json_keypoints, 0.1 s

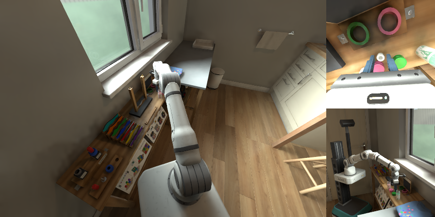R 791 -71 25, 0 0 -100, 61 -79 1, 34. Base. Camera 0 127 643, 65 -20 -73, -29 -96 0
{"arm": {"points": [790.7, -70.5, 144.6, 774.3, -49.5, 24.5, 807.5, -92.6, 24.7]}, "base": [0.0, 0.0, 0.000]}

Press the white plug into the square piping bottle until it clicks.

{"arm": {"points": [790.9, -70.6, 143.5, 774.6, -49.6, 23.3, 807.8, -92.8, 23.7]}}
